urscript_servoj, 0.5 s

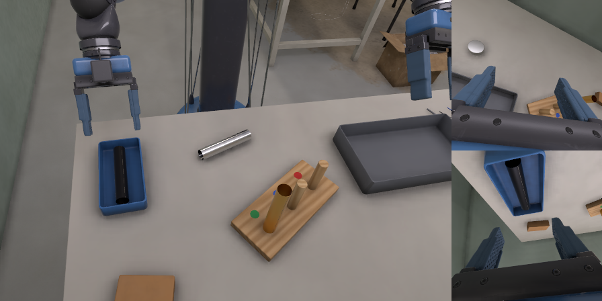R joints 19 -2 93 21 -54 -33, 551 -313 123, 67 7 -74, -11 99 0, 76. L joints 2 6 105 0 -61 -163, 632 232 260, 77 3 -64, 21 -95 21, 94. Torso joints 819. Camera 992 -202 579, -62 15 -77, 13 99 9
servoj([0.3401, -0.0369, 1.6280, 0.3681, -0.9407, -0.5692]) # right
rq_move(49) # right
servoj([0.0283, 0.0970, 1.8373, -0.0050, -1.0614, -2.8536]) # left
rq_move(0) # left
set_torso([0.819])

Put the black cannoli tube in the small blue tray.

servoj([0.3435, -0.0428, 1.6432, 0.3689, -0.9512, -0.5696]) # right
rq_move(0) # right
servoj([0.0282, 0.0964, 1.8384, -0.0055, -1.0618, -2.8535]) # left
